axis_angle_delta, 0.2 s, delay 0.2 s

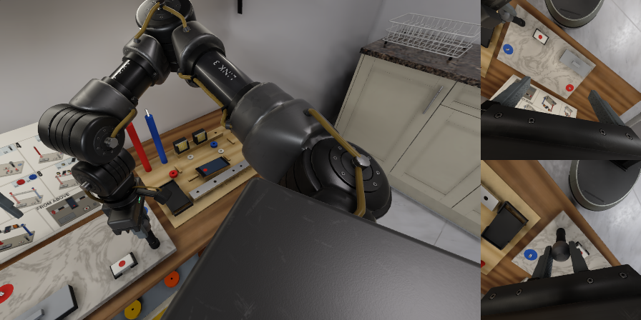R 416 -189 125, 0 0 -100, -62 78 0, 30. L 528 -7 285, 0 0 -100, 0 100 0, 110. Base. Head -62 45. Camera 88 -72 614, 33 -62 -71, -88 -47 0

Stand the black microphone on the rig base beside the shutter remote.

right position: 0.0 0.0 -1.1; gripper: 2.4
left position: 0.0 0.0 0.0
base: 0.0 0.0 0.0
head: 0.1 0.0
